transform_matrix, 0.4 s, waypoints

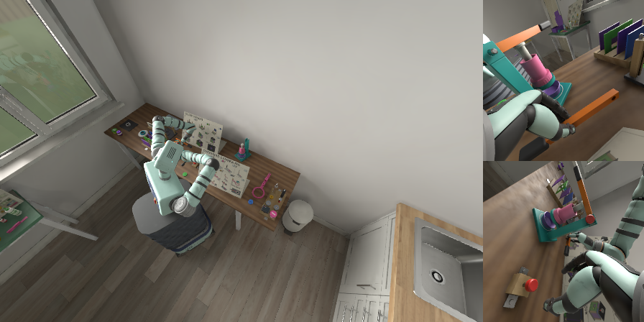R 330 245 126, 34 -2 -94, 3 100 -1, 34, tips 13 7 105, 13 71 106, 5 37 63. L 346 518 54, -7 35 -94, 90 43 9, 7, tips 12 -30 105, 17 -49 106, 4 -50 105. Base. Camera 159 -731 1370, 33 47 -82, 83 -55 2
right matrix: -0.939 0.032 0.341 0.330 0.028 0.999 -0.016 0.245 -0.342 -0.006 -0.940 0.126; gripper: 0.034; thumb: 0.013 0.007 0.105; index: 0.013 0.071 0.106; middle: 0.005 0.037 0.063
left matrix: -0.435 0.898 -0.073 0.346 0.833 0.432 0.345 0.518 0.341 0.090 -0.936 0.054; gripper: 0.007; thumb: 0.012 -0.030 0.105; index: 0.017 -0.049 0.106; middle: 0.004 -0.050 0.105
base: 0.000 0.000 0.000

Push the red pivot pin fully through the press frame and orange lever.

right matrix: -0.938 0.031 0.344 0.330 0.029 1.000 -0.011 0.245 -0.345 0.000 -0.939 0.110; gripper: 0.035
left matrix: -0.435 0.898 -0.073 0.345 0.833 0.432 0.346 0.518 0.341 0.090 -0.936 0.055; gripper: 0.000; thumb: 0.015 -0.044 0.100; index: 0.017 -0.037 0.102; middle: 0.004 -0.047 0.103
